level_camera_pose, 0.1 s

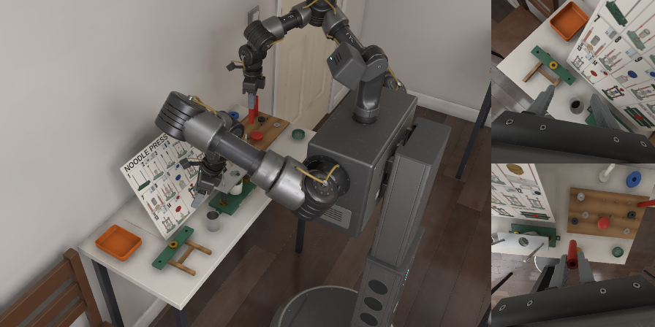R 18 1038 1524, -1 100 0, 22 0 98, 18. L -164 1133 1143, -40 91 1, 3 0 100, 68. Base. Camera 1322, 0 66 75, 100 1 0
R504759631499600500522500598018 L459783536460591501503500600068 B500500500

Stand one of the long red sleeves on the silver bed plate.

R504753618500600499524501597008 L457785529457590505511500599068
